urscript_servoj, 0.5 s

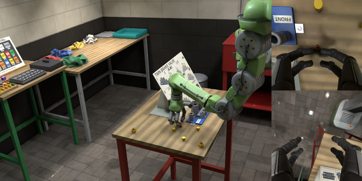R joints 58 -34 78 68 122 146 -43, 266 -491 127, 0 0 -100, -29 96 0, 83, tips 19 -50 147, 18 49 147, -18 49 147, -18 -49 147. L joints -16 5 11 92 128 137 54, 465 87 22, 0 0 -100, 0 100 0, 16, tips 19 16 130, 18 -16 130, -18 -17 131, -18 17 131. Torso joints 808. Base. Camera -116 1402 882, 49 -77 -41, -86 -50 -9
servoj([1.0109, -0.5924, 1.3629, 1.1801, 2.1258, 2.5454, -0.7496]) # right
rq_move(87) # right
set_thumb([0.019, -0.050, 0.147]) # right
set_index([0.018, 0.049, 0.147]) # right
set_middle([-0.018, 0.049, 0.147]) # right
set_ring([-0.018, -0.049, 0.147]) # right
servoj([-0.2794, 0.0883, 0.1933, 1.5999, 2.2321, 2.3966, 0.9456]) # left
rq_move(222) # left
set_thumb([0.019, 0.016, 0.130]) # left
set_index([0.018, -0.016, 0.130]) # left
set_middle([-0.018, -0.017, 0.131]) # left
set_ring([-0.018, 0.017, 0.131]) # left
set_torso([0.808])
set_base([0.000, 0.000, 0.0000])

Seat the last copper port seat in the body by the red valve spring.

rq_move(86) # right
set_thumb([0.019, -0.049, 0.147]) # right
set_index([0.018, 0.050, 0.146]) # right
set_ring([-0.018, -0.050, 0.147]) # right
servoj([-0.2766, 0.1006, 0.1498, 1.5761, 2.3003, 2.2978, 1.0107]) # left
rq_move(244) # left
set_thumb([0.019, 0.011, 0.130]) # left
set_index([0.018, -0.010, 0.130]) # left
set_middle([-0.018, -0.010, 0.131]) # left
set_ring([-0.018, 0.010, 0.131]) # left
set_base([0.000, 0.000, 0.0001])
